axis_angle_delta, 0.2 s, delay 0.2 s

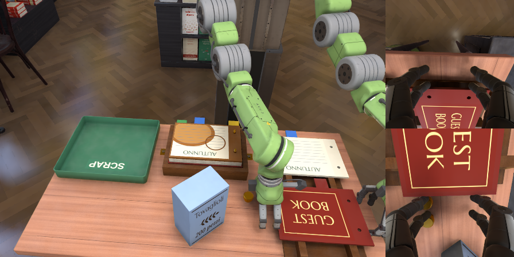R 646 45 877, 0 12 -99, 100 4 0, 80, tips 18 -48 147, 18 48 147, -18 48 147, -18 -48 147. L 633 338 877, 0 -12 -99, 100 4 0, 80, tips 18 48 147, 18 -48 147, -18 -48 146, -18 48 146. Base. Camera 1090 -114 1609, -71 -9 -69, -12 99 0

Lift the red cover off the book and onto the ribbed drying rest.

right position: 0.0 -0.5 0.0; rotation: 0.83 -0.26 0.50 0.2; gripper: 8.1; thumb: 0.1 0.0 0.0; index: 0.0 0.1 0.0; middle: 0.0 0.0 0.0; ring: 0.0 0.0 0.0
left position: 0.0 0.5 -0.1; rotation: -0.86 0.00 -0.51 0.3; gripper: 8.0; thumb: 0.0 0.0 0.1; index: 0.0 0.0 0.0; middle: 0.0 -0.1 0.0; ring: 0.0 0.0 0.1
base: 0.0 0.0 0.0
